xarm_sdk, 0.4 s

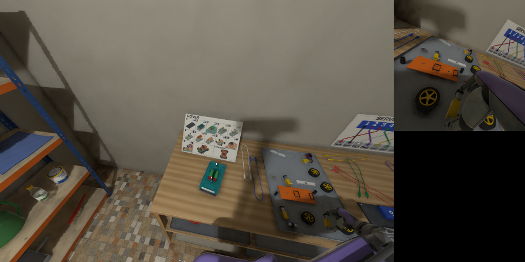R 412 -424 866, 8 24 -97, 95 -30 1, 34, tips 15 7 122, 16 81 123, 7 32 72, -8 28 66, -17 31 57. Base. Camera 45 183 1680, 75 13 -65, 17 -99 0
arm.set_servo_cartesian([411.6, -424.4, 865.7, 179.5, -15.0, 72.8])
arm.set_gripper_position(314)
arm.move_thumb(15.1, 7.2, 122.5)
arm.move_index(15.7, 81.4, 123.0)
arm.move_middle(6.7, 31.8, 71.9)
arm.move_ring(-7.8, 28.5, 65.9)
arm.move_little(-17.0, 31.0, 57.4)
base.move(0.0, 0.0, 0.0)

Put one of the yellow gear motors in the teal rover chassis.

arm.set_servo_cartesian([411.2, -424.7, 912.3, 179.6, -14.8, 72.4])
arm.set_gripper_position(176)
arm.move_thumb(15.6, 27.9, 119.4)
arm.move_index(17.1, 59.6, 120.9)
arm.move_middle(6.7, 32.8, 69.9)
arm.move_ring(-7.8, 28.4, 62.9)
arm.move_little(-16.6, 31.3, 57.4)
base.move(0.0, 0.2, 0.0)
